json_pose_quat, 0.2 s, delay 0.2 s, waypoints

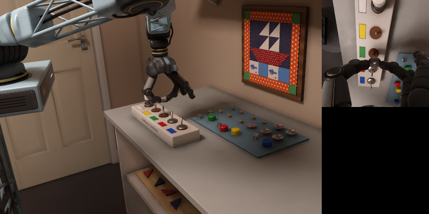R 569 155 109, 0 0 -100, 95 30 0, 23, tips 0 -26 158, 30 108 169, 0 20 160, -30 108 169. Base. Camera 351 -1066 541, 15 93 -35, 98 -19 -8
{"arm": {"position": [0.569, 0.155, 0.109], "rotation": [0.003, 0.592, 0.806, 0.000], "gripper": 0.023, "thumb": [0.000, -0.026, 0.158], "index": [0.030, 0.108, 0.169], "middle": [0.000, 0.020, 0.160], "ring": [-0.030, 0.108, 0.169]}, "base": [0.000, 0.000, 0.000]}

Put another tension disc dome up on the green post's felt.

{"arm": {"position": [0.565, 0.157, 0.097], "rotation": [0.000, 0.592, 0.806, 0.001], "gripper": 0.008, "thumb": [0.000, -0.024, 0.156], "middle": [0.000, 0.016, 0.158]}}
